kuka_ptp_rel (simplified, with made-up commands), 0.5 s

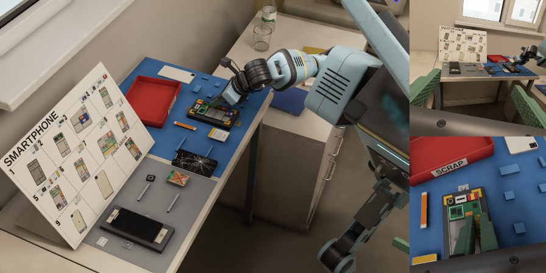R joints -27 28 66 139 -146 79 54, 192 -636 43, 28 -59 -76, -91 -42 -1, 9. L joints 54 29 -2 135 -81 68 -29, 411 107 252, 17 -98 -7, -98 -16 -9, 110. Torso joints 316. Base. Camera 986 257 1081, -45 -54 -71, -76 65 -1

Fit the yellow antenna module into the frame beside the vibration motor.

R: PTP_REL {A1 -0.03, A2 -0.44, A3 -0.39, A4 -0.19, A5 -0.36, A6 -0.58, A7 -0.22}
R: GRIP(6.9)
